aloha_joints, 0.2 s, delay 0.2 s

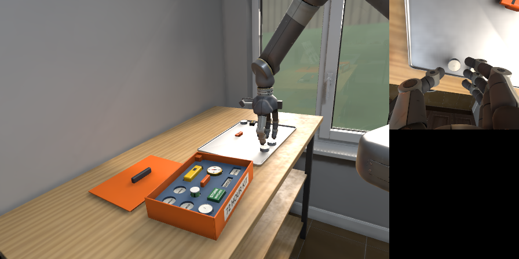R joints 10 46 10 95 -24 46 47, 641 -26 69, 0 0 -100, 60 -80 0, 43, tips 0 -34 176, 30 32 178, 0 32 179, -30 32 178. Torso joints 860. Base. Camera -116 608 484, 86 -37 -35, -42 -90 -9
[0.178, 0.808, 0.178, 1.664, -0.410, 0.805, 0.822, 0.28, 0.000, -0.034, 0.176, 0.030, 0.032, 0.178, 0.000, 0.032, 0.179, -0.030, 0.032, 0.178, 0.860, 0.000, 0.000, 0.000]

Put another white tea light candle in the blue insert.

[0.174, 0.822, 0.172, 1.666, -0.409, 0.777, 0.833, 0.28, 0.000, -0.034, 0.175, 0.030, 0.032, 0.179, 0.000, 0.032, 0.179, -0.030, 0.032, 0.178, 0.860, 0.000, 0.000, 0.000]
